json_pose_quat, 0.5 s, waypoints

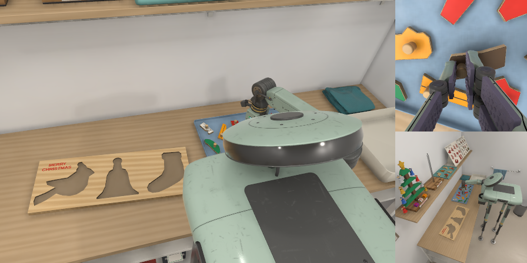R 607 -228 53, 0 0 -100, 44 -90 0, 11. Base. Camera -183 288 976, 66 -22 -72, -26 -96 6
{"arm": {"position": [0.607, -0.228, 0.053], "rotation": [0.001, 0.974, 0.227, 0.000], "gripper": 0.011}, "base": [0.000, 0.000, 0.000]}

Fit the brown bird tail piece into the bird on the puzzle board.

{"arm": {"position": [0.585, -0.048, 0.075], "rotation": [-0.001, 0.981, 0.196, -0.001], "gripper": 0.008}}
